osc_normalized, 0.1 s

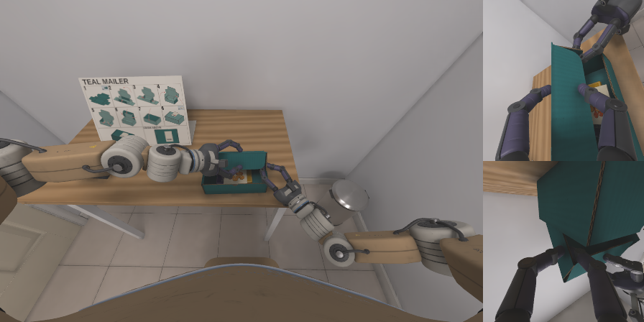R 433 -89 970, 85 53 2, -53 85 0, 0, tips 0 -5 144, 0 8 147. L 429 9 1023, 48 -71 -51, -72 1 -69, 40, tips 0 31 146, 0 -25 147. Base. Head 0 52. Camera 92 0 1434, 62 0 -79, 0 -100 0

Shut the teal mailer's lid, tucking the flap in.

[0.000, 0.000, 0.000, 0.000, 0.000, 0.000, 1.00, 0.000, 0.000, 0.000, 0.000, 0.000, 0.000, 0.016, -0.004, -0.014, 0.000, 0.000, 0.000, 0.47, 0.000, -0.007, 0.000, 0.000, -0.031, 0.000, 0.000, 0.000, 0.000, 0.000, 0.000]
